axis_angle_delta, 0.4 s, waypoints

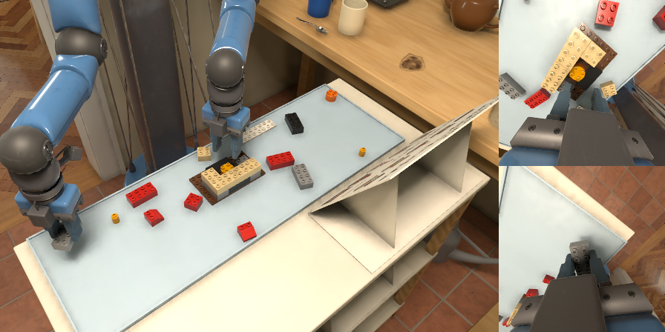R 398 -470 93, 0 0 -100, -72 -70 0, 30. L 395 -82 81, 0 0 -100, -90 -44 0, 40. Base. Camera 974 -502 804, -51 44 -74, 63 78 3

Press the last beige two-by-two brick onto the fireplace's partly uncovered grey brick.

right position: 0.0 0.0 0.0; rotation: -0.04 -0.33 0.94 0.4; gripper: 0.1
left position: -6.0 -1.9 -2.0; rotation: 0.00 0.00 1.00 29.4
base: 0.0 0.0 0.0
